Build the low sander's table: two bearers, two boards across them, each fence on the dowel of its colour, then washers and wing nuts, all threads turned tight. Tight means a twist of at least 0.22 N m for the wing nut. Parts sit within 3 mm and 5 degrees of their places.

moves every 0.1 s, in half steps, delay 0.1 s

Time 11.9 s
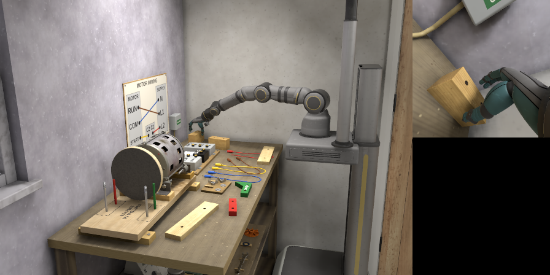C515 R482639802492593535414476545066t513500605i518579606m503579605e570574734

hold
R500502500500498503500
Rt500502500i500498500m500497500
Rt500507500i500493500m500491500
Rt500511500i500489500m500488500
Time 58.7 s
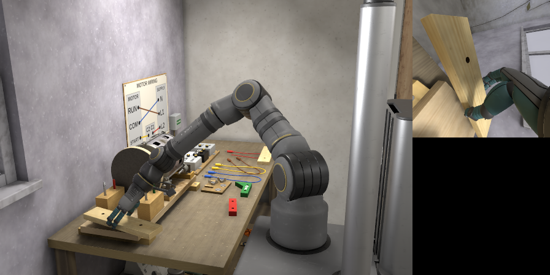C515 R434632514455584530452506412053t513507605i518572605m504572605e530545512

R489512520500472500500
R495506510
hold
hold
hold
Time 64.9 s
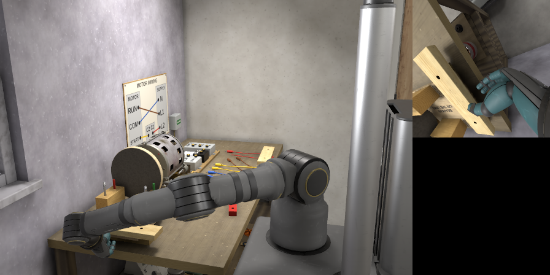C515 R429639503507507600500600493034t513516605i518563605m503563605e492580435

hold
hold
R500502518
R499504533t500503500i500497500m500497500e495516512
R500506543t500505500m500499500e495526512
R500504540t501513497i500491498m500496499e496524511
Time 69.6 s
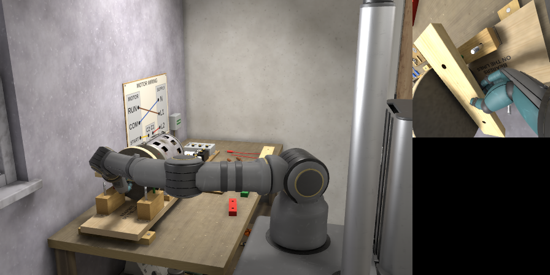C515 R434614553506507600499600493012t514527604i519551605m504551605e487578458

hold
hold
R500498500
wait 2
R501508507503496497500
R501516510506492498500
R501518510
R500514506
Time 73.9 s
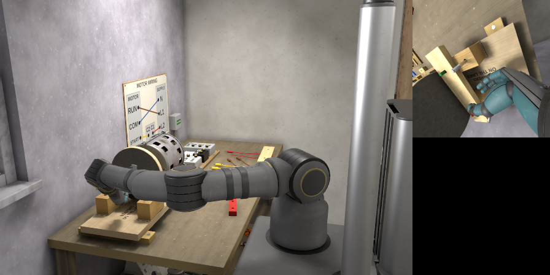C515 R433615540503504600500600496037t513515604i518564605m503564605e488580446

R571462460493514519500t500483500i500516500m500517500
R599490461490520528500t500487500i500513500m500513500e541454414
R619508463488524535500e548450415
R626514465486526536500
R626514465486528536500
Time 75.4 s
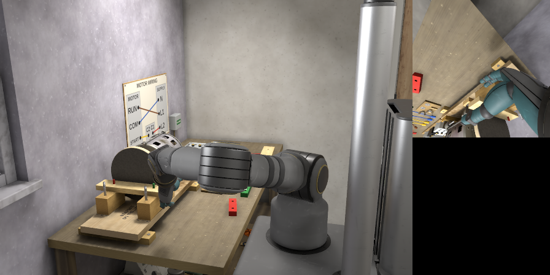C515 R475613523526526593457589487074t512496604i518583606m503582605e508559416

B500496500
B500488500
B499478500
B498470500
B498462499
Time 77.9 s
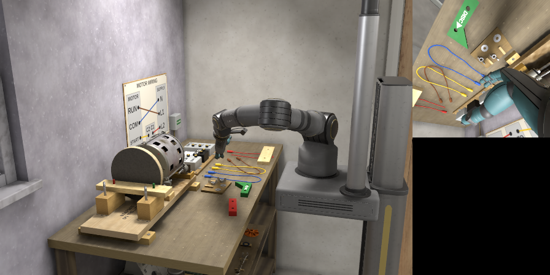C515 R518613637527526593457589488074t512496604i518583606m503582605e549559530

hold
hold
hold
hold
R510504520497504505500
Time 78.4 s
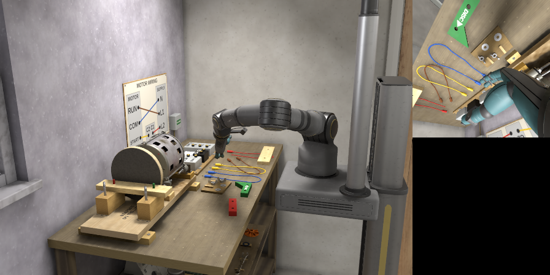C515 R517613637527526593457589488074t512496604i518583606m503582605e549559530

R522510540495508512500
R538518567493516522500
R550524587491520529500
R558526598488522532500
R561528601487522533500
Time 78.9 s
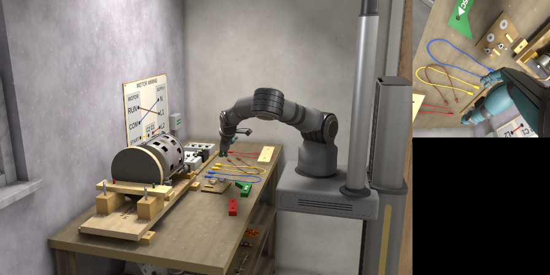C515 R526617651532535588442581489074t512496604i518583606m503583605e544548545

R562528603488522535500
R563526602488524535500
R563524602488524535500e513460641
R562522603488524535500e497498620
R562524606489522536500e489524611
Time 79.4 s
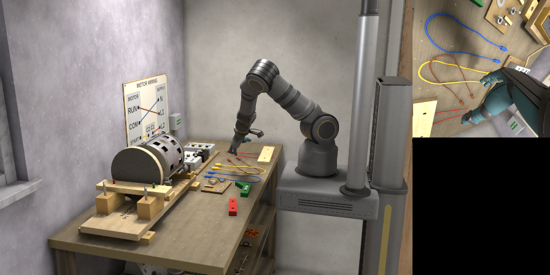C515 R540624672536552578422562495074t512496604i518583606m503583605e545535576

R562526606489522536500e492534611
R563526604489524536500e502538613
R565526603488524535500e513540614
R565526603488524535500e524542615
R565528603488522535500e534546614
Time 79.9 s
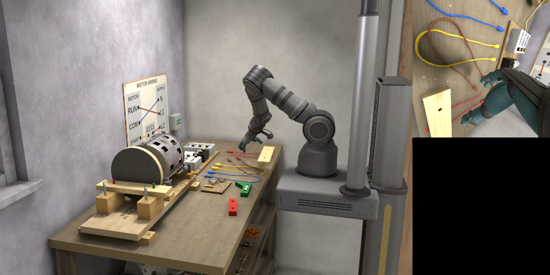C515 R553630695533567567408539506074t512496604i518583606m503583605e546543601

R563528602488522535500e546550612
R563528602488522535500e556554605
R565528600488524535500e565560600
R562526597490522533500e570564591
R552522580491518529500
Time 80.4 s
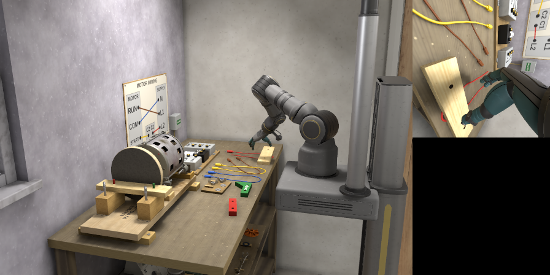C515 R566636714525579556403518519074t512496604i518583606m503583605e555552620

R539518559493514522500
R522510534
hold
hold
hold
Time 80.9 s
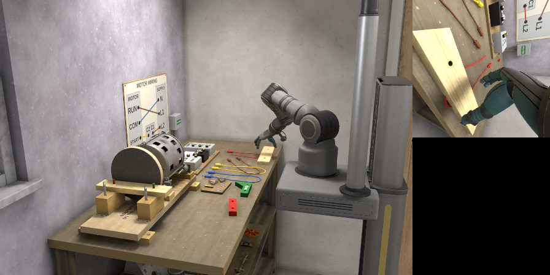C515 R572639724519584551404506526074t512496604i518583606m503583605e565561630

R500514500t500503500i500498500m500497500
R499528501t500504501i500499500m500499500
R501540501t501514501i500492501m500495500
R499540501t500502500i500497500m500498500
R500538500t500508500i500495500m500496500
R499534499t500495499i500503499m500499500
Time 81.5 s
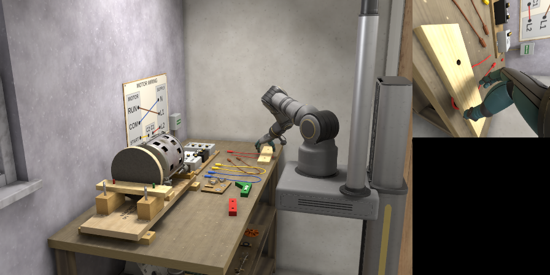C515 R572646724519584551404506526061t513504605i518577606m503579605e566566632

R500522500i500502499m500501500
Rm500501500
R499502499500502500500
Rt500503500i500497500m500497500
Rt500505500i500494500m500495500
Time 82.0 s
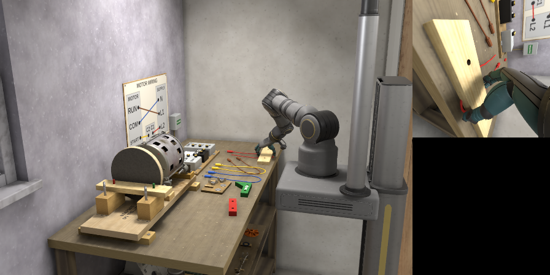C515 R572649724519584551404506526066t513500604i517579605m503578605e567567632

R500502500t500505500m500495500
Rt500505500i501493500m500495500
Rt500505500i501494500m500495500
Rt500511500i501492501m500496500
Rt501523498i500485500m500493499
Rt502533494i500479498m500490498
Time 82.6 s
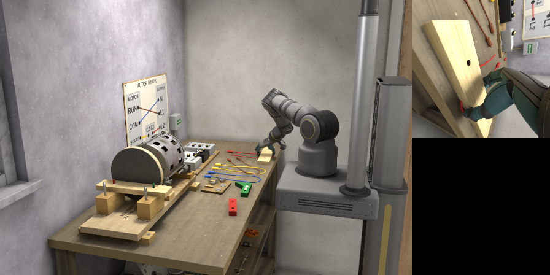C515 R572649724519584551404506526053t513507605i517573605m503573605e567567632

Rt502531494i500479497m500489498
Rt502531493i500477497m500488498
hold
Rt501529494i500479497
Rt501526495i500481498m501489498
Rt501522497i500484499m501491499
R500498500t500517498i501487499m500493499
R499480499500498500500t500515498i501489499m500494499
R495458494500496500500t500514498
R479434479500488500500t500515499
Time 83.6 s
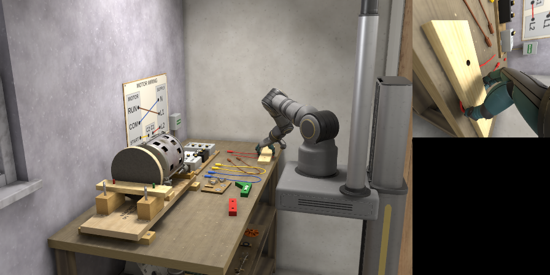C515 R572648724519584551404506526053t513507604i518572605m504573605e567567632

R460422461500480500500t500520498i499487499m500493499
R442418444500470500500t501521497
R433420434500464500500t501523497i499486499m500492499
R428420428499462499500t501524497i500485499
R425422428499462499500t501523497
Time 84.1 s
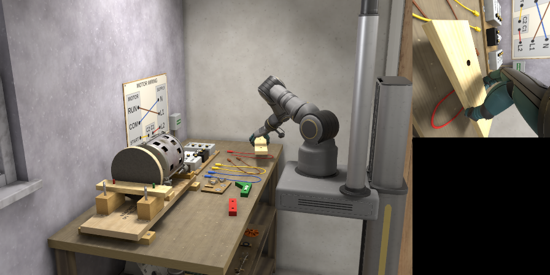C515 R560630713508584554400506505053t513507604i517572605m504572605e561551623

R425422428500460500500t501522497i500486499e478444445
R426422426500460500500
R426422426499460501500
R425422428499460501500
R426422429500460500500
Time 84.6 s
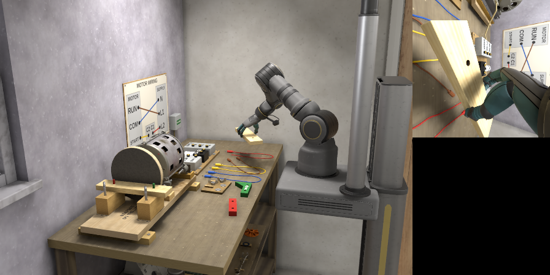C515 R544613697492584554403506476053t513507604i517572605m504572605e557539611

R425422428500460500500t501521498i500487499m500493499
R425422428499460499500
R425422428497460500500t501520498
R426422429500460500500t501521497
R428422431500462500500t502523497i499486499
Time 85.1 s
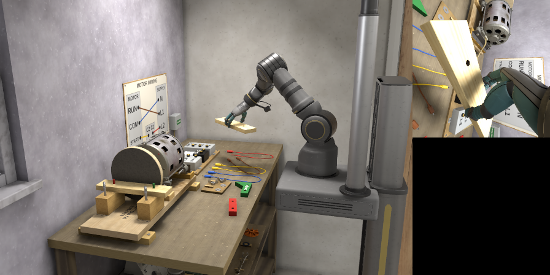C515 R527597681476584549415506448053t513507605i518572605m504572605e558530600

R428422431500462500500t502524497i499485499m500492499
R430426434499462501500
R441440445499468501500
R456454459499476501500
R474474477
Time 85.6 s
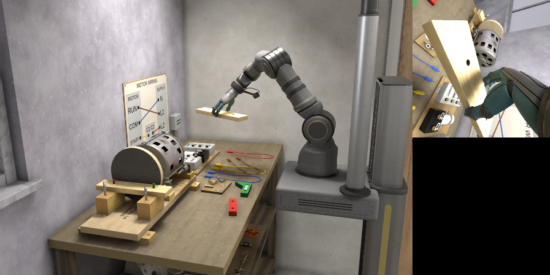C515 R512582668465584541430506428053t514507605i517572605m504572605e560526594

R488486489500494500500
Rt501524496i500483498
hold
hold
hold
Rt500523497i500485499 B500505500
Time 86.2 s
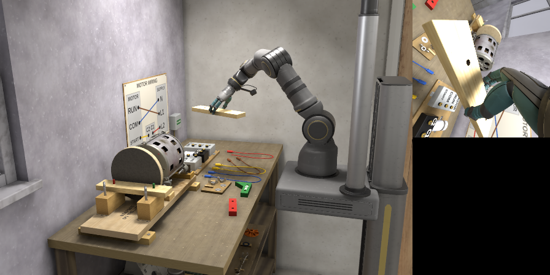C515 R511581667464584541432506427053t514507605i517572605m504572605e560526593

B501513500
Rt500522497i500486499 B501523500
B501532500
B502540500
Rt500521497m500493499 B502548501
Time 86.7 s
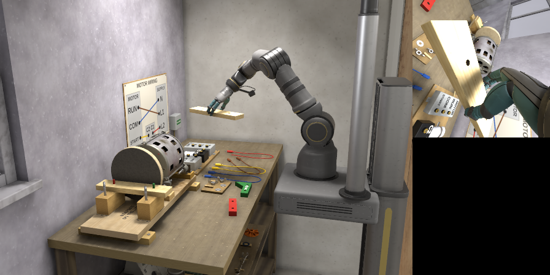C515 R508581659464584540432506427053t513507605i518572605m504572605e557526585

B502555501
B502561500
B503565500
B503568500
B503571500
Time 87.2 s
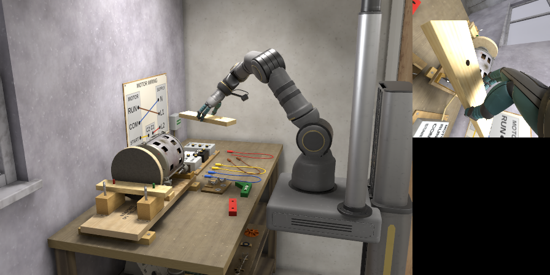C515 R496581628463584540433506426053t513507605i518572605m504572605e544526551

B503572500
B503571501
R500500500 B503569501
B503566500
B503562500
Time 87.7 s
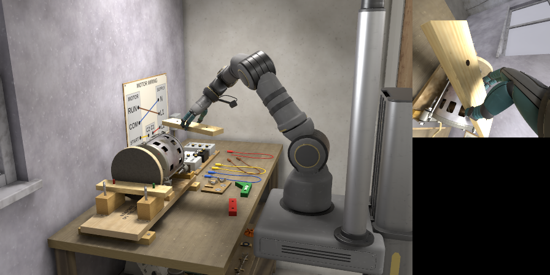C515 R483581592463584540433506426053t513507605i518572605m504572605e531526516

B503556501
B502550501
B502543500
B501534500
B501525500
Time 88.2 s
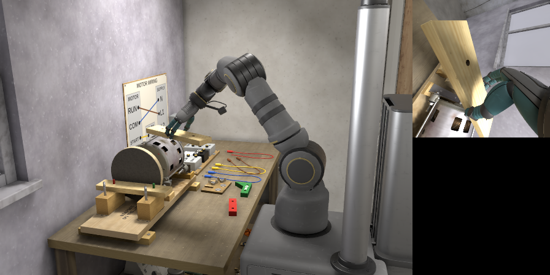C515 R473581566463584541433506426053t513507605i518572605m504572605e522526492

B501516500
hold
Rt501520498
hold
hold
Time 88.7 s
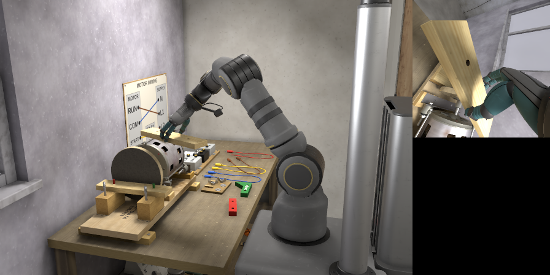C515 R471581562463584540433506426053t513507605i518572605m504572605e521526489

Rt501522497i499486499
Rt502524496i499485498m500492499
Ri499484498
hold
Rt501523497i500485499
